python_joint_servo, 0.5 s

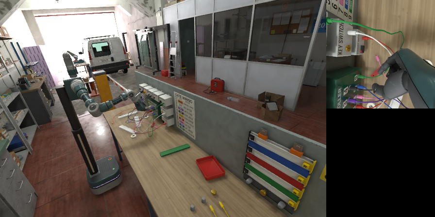R joints 17 61 0 85 61 -77 117, 566 -497 1124, 65 50 -58, -9 -70 -71, 13, tips 15 27 124, 15 67 126, 7 44 75, -10 40 66, -21 39 60. Torso joints 886. Base. Camera 87 -1814 1763, 40 80 -44, 86 -49 -11
arm.servo_j([0.297, 1.073, 0.001, 1.480, 1.061, -1.341, 2.034])
arm.gripper.move(0.013)
arm.move_thumb(0.015, 0.027, 0.124)
arm.move_index(0.015, 0.067, 0.126)
arm.move_middle(0.007, 0.044, 0.075)
arm.move_ring(-0.010, 0.040, 0.066)
arm.move_little(-0.021, 0.039, 0.060)
torso.move(0.886)
base.move(0.000, 0.000, 0.000)

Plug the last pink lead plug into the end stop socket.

arm.servo_j([0.009, 1.037, -0.075, 1.683, 0.622, -1.190, 2.287])
arm.move_middle(0.007, 0.044, 0.074)
arm.move_little(-0.021, 0.039, 0.059)
